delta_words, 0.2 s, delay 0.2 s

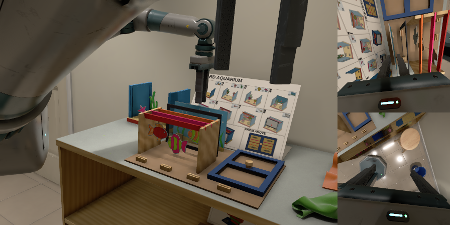R 112 39 405, 0 100 -1, 34 -1 -94, 128. L 133 232 1063, 0 100 1, -56 1 -83, 24. Base. Camera 423, 1 26 96, 100 -5 0

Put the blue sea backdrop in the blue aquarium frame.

R right 0 tipaway 0 L down 51 away 1 tipaway 0 B500500500
